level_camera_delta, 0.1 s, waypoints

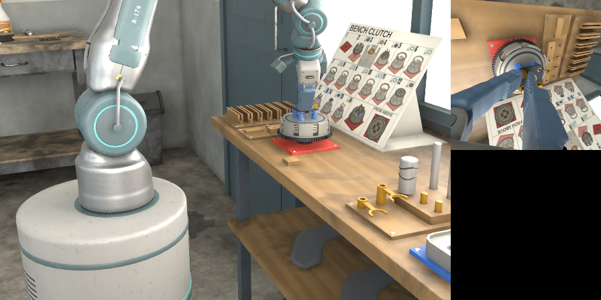R 185 333 1355, 3 90 43, 2 -43 90, 8. Base. Camera 437, -1 31 95, 100 3 0

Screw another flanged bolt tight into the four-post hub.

R500506498500532500492 B500499500
